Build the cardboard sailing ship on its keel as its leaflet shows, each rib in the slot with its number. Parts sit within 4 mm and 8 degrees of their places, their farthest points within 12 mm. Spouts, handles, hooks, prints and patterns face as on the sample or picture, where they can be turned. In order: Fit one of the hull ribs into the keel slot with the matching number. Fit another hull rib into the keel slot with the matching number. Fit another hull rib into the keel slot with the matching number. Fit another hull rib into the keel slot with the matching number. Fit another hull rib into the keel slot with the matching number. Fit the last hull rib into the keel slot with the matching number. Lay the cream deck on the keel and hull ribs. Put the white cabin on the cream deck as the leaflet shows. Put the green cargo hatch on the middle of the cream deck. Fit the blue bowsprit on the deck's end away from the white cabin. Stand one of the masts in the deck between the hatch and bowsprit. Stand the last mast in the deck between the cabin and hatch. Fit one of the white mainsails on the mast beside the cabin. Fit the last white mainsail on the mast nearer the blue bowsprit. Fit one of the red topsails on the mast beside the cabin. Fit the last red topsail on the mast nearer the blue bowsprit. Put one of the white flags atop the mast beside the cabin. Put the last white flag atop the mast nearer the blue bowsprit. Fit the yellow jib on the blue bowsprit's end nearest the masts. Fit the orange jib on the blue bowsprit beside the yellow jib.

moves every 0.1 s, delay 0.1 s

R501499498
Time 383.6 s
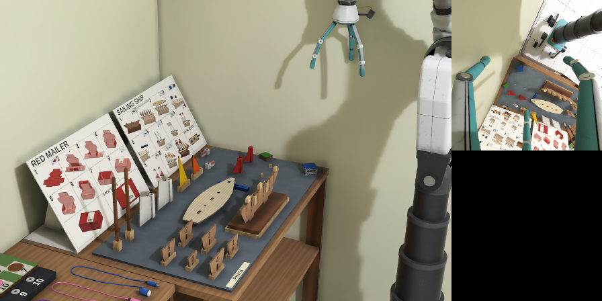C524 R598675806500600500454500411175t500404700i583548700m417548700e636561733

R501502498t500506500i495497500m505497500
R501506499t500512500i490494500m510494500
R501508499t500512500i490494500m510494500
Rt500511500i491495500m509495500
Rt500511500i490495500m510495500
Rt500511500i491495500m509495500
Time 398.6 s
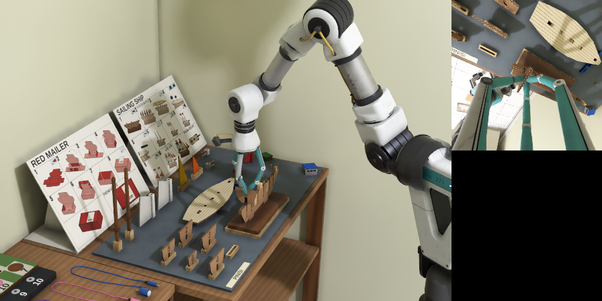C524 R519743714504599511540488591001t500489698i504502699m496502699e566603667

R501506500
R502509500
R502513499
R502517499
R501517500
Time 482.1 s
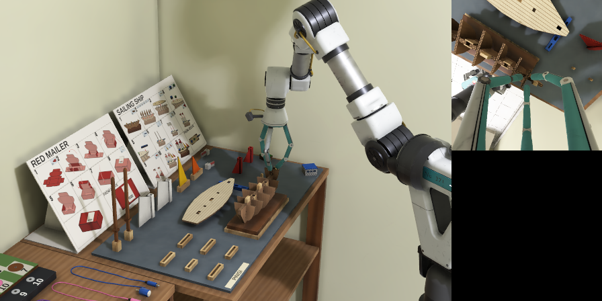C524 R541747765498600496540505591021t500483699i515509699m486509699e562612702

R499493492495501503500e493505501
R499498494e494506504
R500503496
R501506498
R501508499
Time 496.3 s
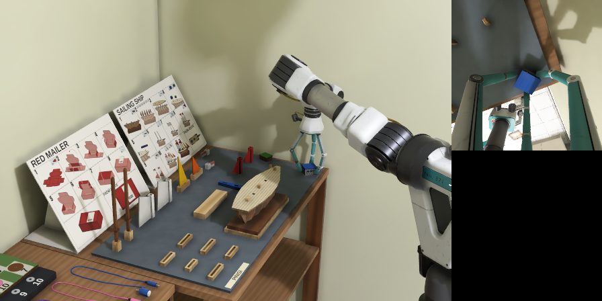C524 R578774816500600500598500520050t500468699i527516699m473515699e551661737

Rt500504500i496498500m504498500
hold
Rt500504500i495497500m505497500
Rt500504500i496497500m504497500
Rt500504500i500501500m500500499
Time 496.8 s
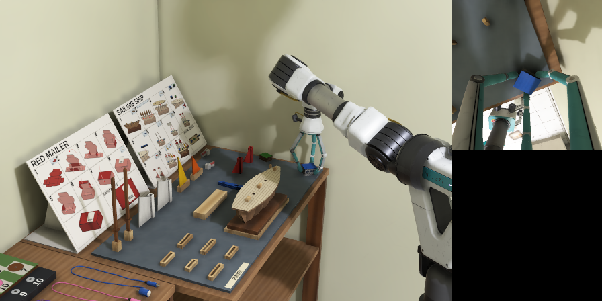C524 R578774816500600500598500520045t500471699i526514700m475514700e551661737

Ri495498498m505498498
Rt500506498i489494497m511494497
Rt500507498i486492496m514492497
R501494499m513493497
R500485498t500507498
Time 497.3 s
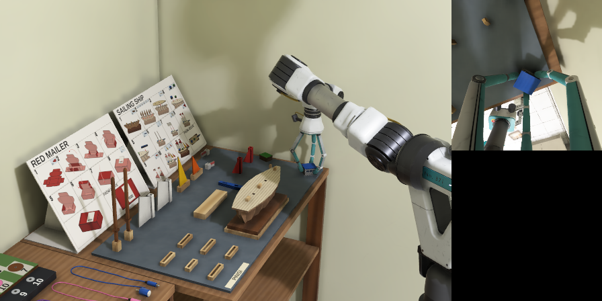C524 R578774816500600500598500520041t500474699i524513699m476513699e551661737

R498471493500498500500m512495497
R493456485500496500500
R487447476500494500500
R483445467500492500500
R479447461500490500500
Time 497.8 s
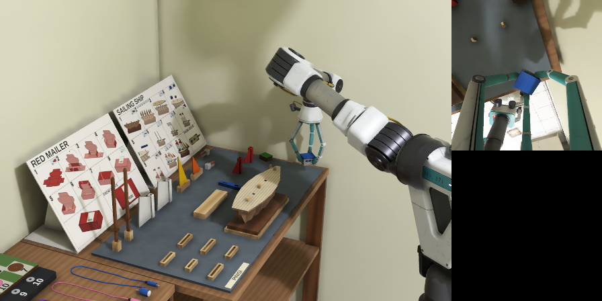C524 R575761812500600500597500524041t500474698i524513699m476513699e548654731

R477449457499488500500
R474455454499487500500
R472465449499486500500
R470477445499485500500
R468487442499484500500
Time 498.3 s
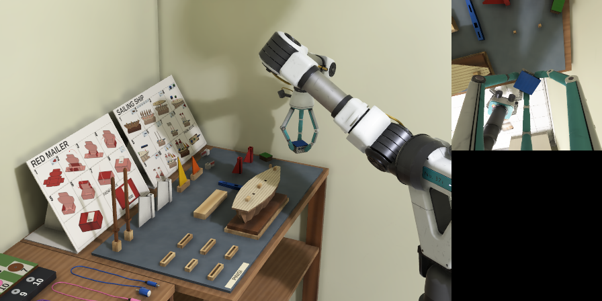C524 R565743794500600500591500540041t500474698i524513699m476513699e542638712

R467494440500484500500
R466497439499484500500
R467498439500484500500i487495497m513495497e493488449
R467499440499483500500
R467499440499483500500
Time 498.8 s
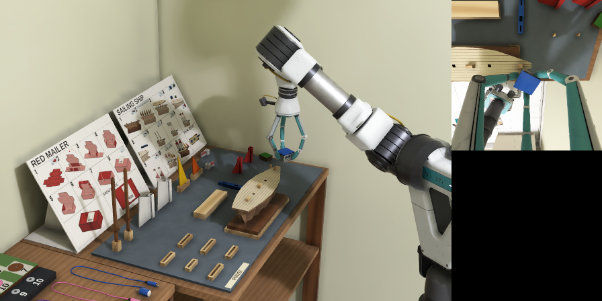C524 R550741770500600501580500560041t500475698i524513699m476513699e539628688

R467499440499484500500
R467499439499484500500
R467499439500484500500
R467499439500483501500
R467499439500483501500
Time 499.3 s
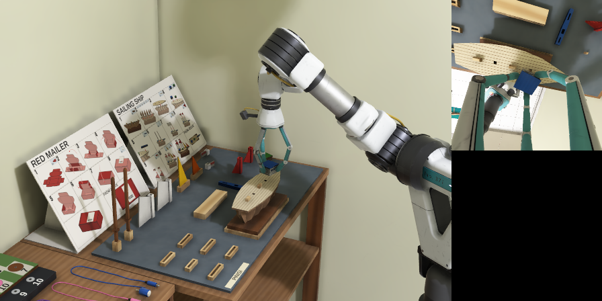C524 R536741745500600501564499577041t500475698i524513699m476513699e539624665

R467499440499484501500e507501454
R468500442499484500500e507503457
R472504450499486500500e505505466
R479509461499489500500
R487510475
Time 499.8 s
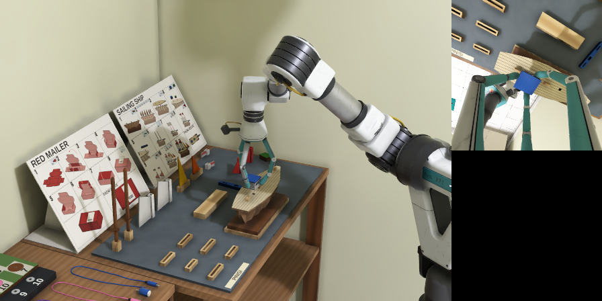C524 R522742722500600501545499589041t500475698i524513699m476513699e543623645

R494507487
R498503494500499501500
R501500498500499501500
hold
hold
